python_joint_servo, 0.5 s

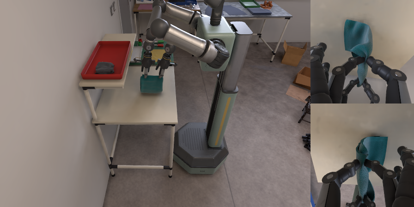R joints 112 13 -113 107 -63 6 -92, 501 -5 192, 15 7 -99, 9 -99 -6, 2, tips 0 -12 143, 23 77 145, 0 8 146, -23 77 145. L joints 118 2 -112 128 -65 -6 127, 393 -14 190, 30 -3 -95, -5 100 -5, 1, tips 0 17 142, 23 -78 145, 0 -1 146, -23 -79 145. Torso joints 768. Base. Camera 366 1243 1039, 4 -74 -67, -100 -3 -2
right.servo_j([1.947, 0.232, -1.976, 1.866, -1.101, 0.107, -1.605])
right.gripper.move(0.002)
right.move_thumb(0.000, -0.012, 0.143)
right.move_index(0.023, 0.077, 0.145)
right.move_middle(0.000, 0.008, 0.146)
right.move_ring(-0.023, 0.077, 0.145)
left.servo_j([2.055, 0.035, -1.957, 2.238, -1.138, -0.106, 2.215])
left.gripper.move(0.001)
left.move_thumb(0.000, 0.017, 0.142)
left.move_index(0.023, -0.078, 0.145)
left.move_middle(0.000, -0.001, 0.146)
left.move_ring(-0.023, -0.079, 0.145)
torso.move(0.768)
base.move(0.000, 0.000, 0.000)

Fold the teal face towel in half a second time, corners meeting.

right.servo_j([1.805, -0.028, -2.011, 1.627, -1.076, 0.053, -1.566])
right.gripper.move(0.000)
right.move_thumb(0.000, 0.010, 0.132)
right.move_index(0.023, 0.077, 0.146)
right.move_middle(0.000, -0.026, 0.124)
left.servo_j([1.927, 0.221, -2.160, 2.349, -1.051, -0.388, 2.076])
left.gripper.move(0.000)
left.move_thumb(0.000, -0.001, 0.135)
left.move_middle(0.000, 0.033, 0.121)
